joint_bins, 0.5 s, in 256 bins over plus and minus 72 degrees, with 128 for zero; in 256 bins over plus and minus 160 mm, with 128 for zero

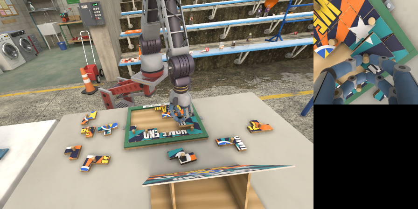R joints 40 33 116 0 30 -38, 660 -320 876, 1 -1 -100, 100 -4 1, 8, tips 19 -12 146, 18 13 146, -18 6 143, -18 -6 143. Torso joints 414. Base. Camera 872 -768 1335, -48 63 -61, 83 55 -8

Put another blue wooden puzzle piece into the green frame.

128 130 128 128 126 128 0 128 128 128 128 128 128 128 128 128 128 128 128 128 128 128 128
